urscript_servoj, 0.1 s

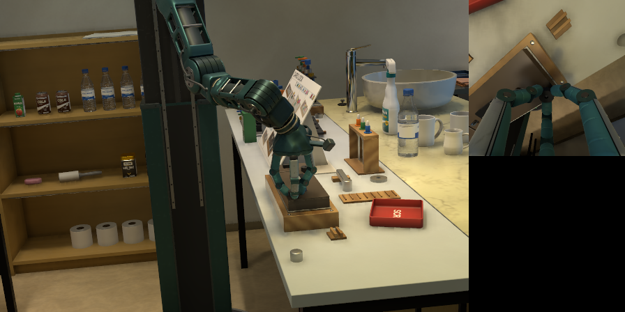R joints -27 26 66 40 -89 94, 442 265 908, -1 -1 -100, 40 -92 0, 18, tips 0 -17 152, 14 8 151, -17 10 152. Torso joints 827. Base. Camera 1803 53 1373, -96 6 -26, 8 99 -7
servoj([-0.4751, 0.4451, 1.1471, 0.6953, -1.5547, 1.6441])
rq_move(224)
set_thumb([0.000, -0.017, 0.152])
set_index([0.014, 0.008, 0.151])
set_middle([-0.017, 0.010, 0.152])
set_torso([0.827])
set_base([0.000, 0.000, 0.0000])

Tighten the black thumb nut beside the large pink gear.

servoj([-0.5051, 0.3226, 1.3434, 0.5754, -1.2775, 2.1344])
rq_move(249)
set_thumb([0.000, 0.002, 0.142])
set_index([-0.008, -0.005, 0.136])
set_middle([0.010, -0.006, 0.135])
